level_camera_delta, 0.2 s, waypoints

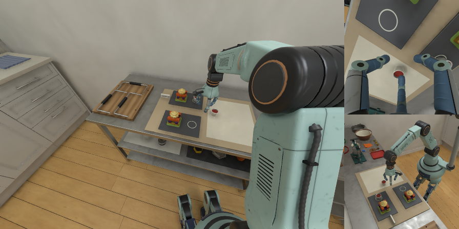R 197 473 486, -1 100 -1, 15 1 99, 60, tips 0 -38 146, 33 19 146, -33 19 146. Base. Camera 581, 0 75 66, 100 0 0

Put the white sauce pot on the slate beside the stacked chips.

R546513511500501500500t500499500i500500500m499500500
